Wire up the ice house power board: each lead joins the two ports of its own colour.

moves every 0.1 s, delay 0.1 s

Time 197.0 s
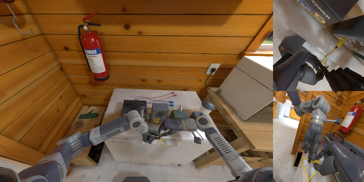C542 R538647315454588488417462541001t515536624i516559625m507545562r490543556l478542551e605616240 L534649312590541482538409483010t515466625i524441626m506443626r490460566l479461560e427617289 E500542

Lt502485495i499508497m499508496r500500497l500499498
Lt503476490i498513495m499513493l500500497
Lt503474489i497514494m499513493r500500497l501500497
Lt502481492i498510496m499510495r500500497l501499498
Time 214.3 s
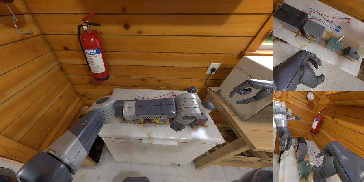C542 R617581328452588502433462563014t515526624i515567625m507543574r490540566l479539559e626571249 L563611309572569487551436443026t515473624i524432625m506433625r490460566l478461560e468581311 E500542

hold
hold
B500498503
B500491511
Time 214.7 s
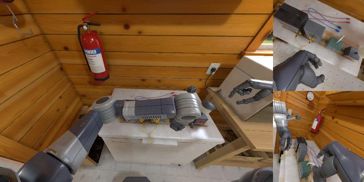C542 R617581328452588502433462563014t515526624i515567625m507543574r490540566l479539559e626571249 L563611310572569487551436443026t515473624i524432625m506433625r490460566l478461560e468581311 E500542

L499500499 B501482523
R501501499 B501473536
B502465546
B503457555
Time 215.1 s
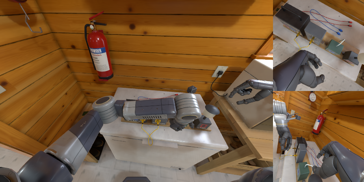C542 R617581328452588502433462563014t515526624i515567625m507543574r490540566l479539559e626571247 L563611310572569487551436443026t515473624i524432625m506433625r490460566l478461560e469581312 E500542

B503452562
B504449568
B504447570
B505446571
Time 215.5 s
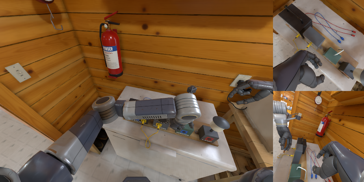C542 R617582328452588502433462563014t515526624i515567625m507543574r490540566l479539559e624572246 L563611310571569487551436443026t515473624i524432625m506433625r490460566l478461560e467581312 E500542

B504447570
B504450567
B503454561
B503460553
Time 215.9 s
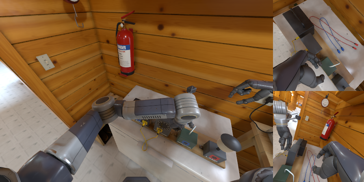C542 R616582328452588502433462563014t515526624i515567625m507543574r490540566l479539559e624572246 L562611310571569487551436443026t515473624i524432625m506433625r490460566l478461560e466581312 E500542

B502467543
B501475532
B501484521
B500493509
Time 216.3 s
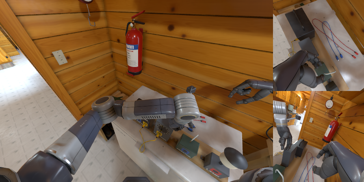C542 R616582327452588502433462563014t515526624i515567625m507543574r490540566l479539559e625571248 L562611309571569487551436443026t515473624i524432625m506433625r490460566l478461560e466581311 E500542

hold
hold
hold
hold
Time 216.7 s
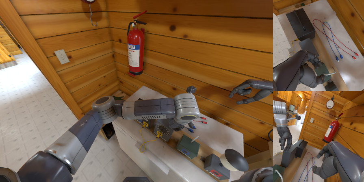C542 R617581327452588502433462563014t515526624i515567625m507543574r490540566l479539559e627572249 L563611310572569487551436443026t515473624i524432625m506433625r490460566l478461560e468581311 E500542

hold
R503487501499504500500t500502500i500498500 L503497500501501500500
R504475503497508499500t501507499i501494499m500500499r500500499l500500499 L504494501502503500500
R506475505495512499500t500503500i500498500m500501500r499500500l500499500 L506491501503504501500
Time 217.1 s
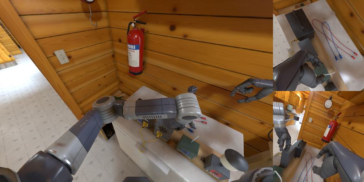C542 R618578328452588503435463567012t515527624i515566625m507543574r490540566l479539559e626570249 L563610310571569487551437442026t515473624i524432625m506433625r490460566l478461560e468580311 E500542

R508483507494515499500t501507498i501494498m500500499r500500499l500500499 L508489501503505501500
R510493507494516499500t500497500i499502500m500500501r500500501l500500501e501489493 L510489502503505501500
R510502507493516498500i499502501 L510489503504505501500
R510509507493516498500 L510489503504505501500
